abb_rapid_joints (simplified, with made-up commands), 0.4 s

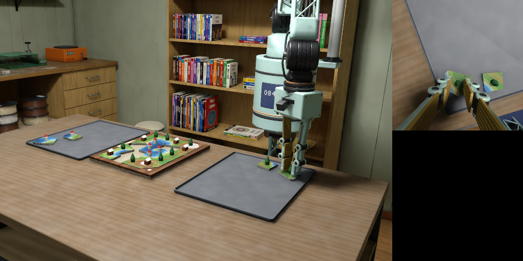R joints -24 55 106 0 20 50, 723 305 841, 0 0 -100, -44 -90 0, 32. Torso joints 239. Camera 1838 663 1298, -81 -51 -29, -54 84 2
MoveAbsJ [-23.8,54.6,105.7,-0.4,19.5,50.3], v10, fine, tool0;
g_MoveTo 31.6;
Set_torso [239.5];

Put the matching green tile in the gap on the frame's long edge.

MoveAbsJ [-23.8,54.6,105.8,-0.3,19.4,50.4], v10, fine, tool0;
g_MoveTo 0.0;
